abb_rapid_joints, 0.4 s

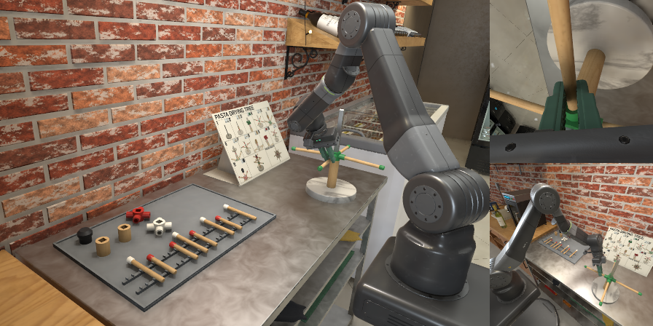R joints 28 49 84 -39 56 -102, 464 -400 156, -27 -45 -85, 93 9 -34, 11. Torso joints 539. Base. Camera 18 759 577, 54 -76 -35, -81 -59 5
MoveAbsJ [27.5,49.0,84.0,-39.2,56.2,-102.3], vmax, fine, tool0;
g_MoveTo 10.6;
Set_torso [538.8];
Set_base [0.0,0.0,0.0];

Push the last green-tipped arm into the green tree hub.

MoveAbsJ [27.6,49.0,84.0,-39.1,56.2,-102.4], vmax, fine, tool0;
g_MoveTo 25.6;
Set_base [-0.2,-0.2,0.0];
